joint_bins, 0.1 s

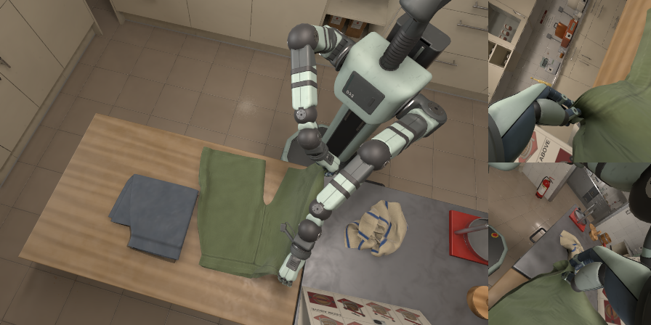R joints 132 1 48 88 -4 -50 -78, 414 104 188, -1 0 -100, -43 90 0, 0, tips 13 41 101, 19 48 105, 4 50 105, -10 44 103. L joints 109 -6 -11 50 16 -7 9, 768 279 112, 27 30 -92, -92 -20 -33, 0, tips 17 -38 104, 19 -46 107, 4 -32 101, -10 -38 102. Torso joints 663. Base. Camera 895 179 1142, -27 -27 -93, -75 66 3

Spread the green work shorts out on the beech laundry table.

128 128 128 128 128 128 128 0 128 128 128 128 128 128 128 128 128 128 128 128 128 128 128 128 128 128 128 0 128 128 128 128 128 128 128 128 128 128 128 128 128 128 128 128
